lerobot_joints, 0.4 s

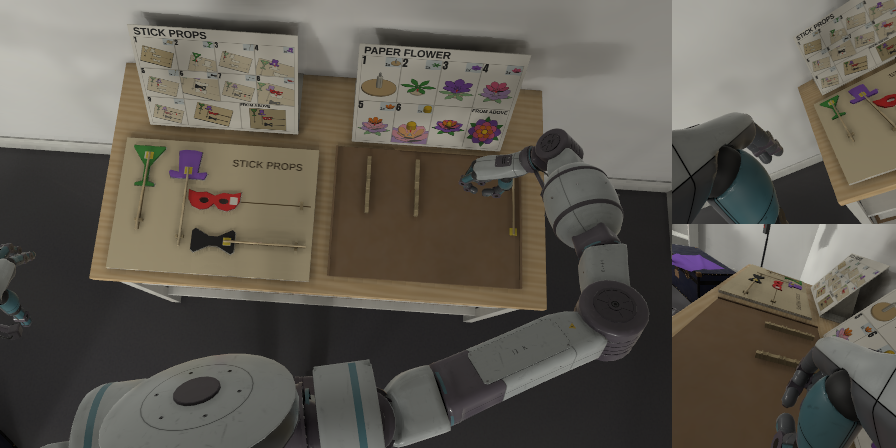R joints 110 81 -115 76 140 -70 -86, 545 -618 71, -20 11 -97, 40 91 2, 1, tips 24 43 133, 27 74 135, 8 55 93. L joints 67 123 -59 144 69 -35 44, 403 465 272, 0 0 -100, -100 0 0, 119, tips 21 14 152, 30 -130 154, 6 -130 154. Torso joints 483. Base. Camera 162 -167 1504, 23 -4 -97, -13 -99 1
{"right_j1.pos": 110.5, "right_j2.pos": 80.6, "right_j3.pos": -114.5, "right_j4.pos": 75.9, "right_j5.pos": 139.7, "right_j6.pos": -69.7, "right_j7.pos": -85.6, "right_grip.pos": 1, "right_thumb_x.pos": 24.4, "right_thumb_y.pos": 42.7, "right_thumb_z.pos": 133.4, "right_index_x.pos": 27.1, "right_index_y.pos": 73.5, "right_index_z.pos": 135.4, "right_middle_x.pos": 8.2, "right_middle_y.pos": 54.6, "right_middle_z.pos": 93.1, "left_j1.pos": 66.7, "left_j2.pos": 123.3, "left_j3.pos": -59.1, "left_j4.pos": 143.7, "left_j5.pos": 69.0, "left_j6.pos": -34.6, "left_j7.pos": 44.1, "left_grip.pos": 100, "left_thumb_x.pos": 21.4, "left_thumb_y.pos": 13.5, "left_thumb_z.pos": 151.9, "left_index_x.pos": 29.9, "left_index_y.pos": -129.6, "left_index_z.pos": 153.6, "left_middle_x.pos": 5.8, "left_middle_y.pos": -130.1, "left_middle_z.pos": 154.5, "t1.pos": 482.9, "forward.pos": 0.0, "left.pos": 0.0, "turn_left.pos": 0.0}

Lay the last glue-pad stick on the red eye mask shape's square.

{"right_j1.pos": 104.2, "right_j2.pos": 73.2, "right_j3.pos": -112.3, "right_j4.pos": 55.2, "right_j5.pos": 140.8, "right_j6.pos": -85.7, "right_j7.pos": -102.1, "right_grip.pos": 1, "right_thumb_x.pos": 24.3, "right_thumb_y.pos": 42.8, "right_thumb_z.pos": 133.5, "right_index_x.pos": 27.1, "right_index_y.pos": 73.7, "right_index_z.pos": 135.5, "right_middle_x.pos": 7.9, "right_middle_y.pos": 54.8, "right_middle_z.pos": 92.5, "left_j1.pos": 66.6, "left_j2.pos": 123.2, "left_j3.pos": -59.1, "left_j4.pos": 143.7, "left_j5.pos": 69.0, "left_j6.pos": -34.6, "left_j7.pos": 44.1, "left_grip.pos": 100, "left_thumb_x.pos": 21.4, "left_thumb_y.pos": 13.5, "left_thumb_z.pos": 151.9, "left_index_x.pos": 29.9, "left_index_y.pos": -129.6, "left_index_z.pos": 153.6, "left_middle_x.pos": 5.8, "left_middle_y.pos": -130.1, "left_middle_z.pos": 154.5, "t1.pos": 482.8, "forward.pos": 0.0, "left.pos": 0.0, "turn_left.pos": 0.0}
